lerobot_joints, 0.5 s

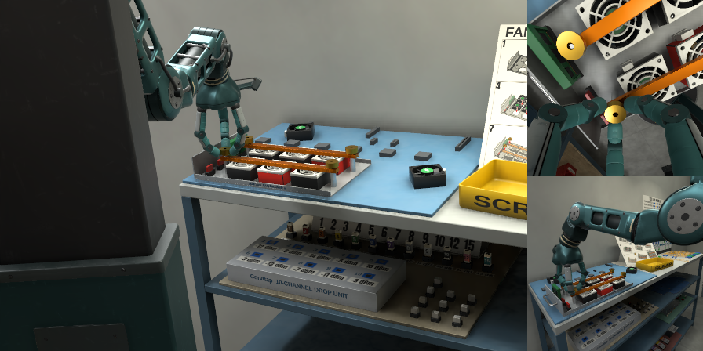R joints 13 20 83 11 -65 163, 551 -89 951, -1 0 -100, -100 -5 1, 25, tips 0 -20 152, 18 10 152, -18 10 152. Torso joints 834. Base. Camera -955 -338 1444, 93 11 -35, 8 -99 -11
{"j1.pos": 12.8, "j2.pos": 19.9, "j3.pos": 82.8, "j4.pos": 10.8, "j5.pos": -64.6, "j6.pos": 163.2, "grip.pos": 17, "thumb_x.pos": 0.0, "thumb_y.pos": -20.1, "thumb_z.pos": 152.2, "index_x.pos": 18.1, "index_y.pos": 10.5, "index_z.pos": 152.5, "middle_x.pos": -17.9, "middle_y.pos": 10.4, "middle_z.pos": 152.0, "t1.pos": 834.0, "forward.pos": 0.0, "left.pos": 0.0, "turn_left.pos": 0.0}

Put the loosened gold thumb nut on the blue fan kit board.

{"j1.pos": 17.8, "j2.pos": 25.0, "j3.pos": 74.6, "j4.pos": 33.9, "j5.pos": -79.0, "j6.pos": 120.5, "grip.pos": 4, "thumb_x.pos": 0.0, "thumb_y.pos": -10.0, "thumb_z.pos": 147.9, "index_x.pos": 4.1, "index_y.pos": 2.9, "index_z.pos": 146.3, "middle_x.pos": -6.0, "middle_y.pos": 2.8, "middle_z.pos": 146.6, "t1.pos": 834.0, "forward.pos": 0.0, "left.pos": 0.0, "turn_left.pos": 0.0}
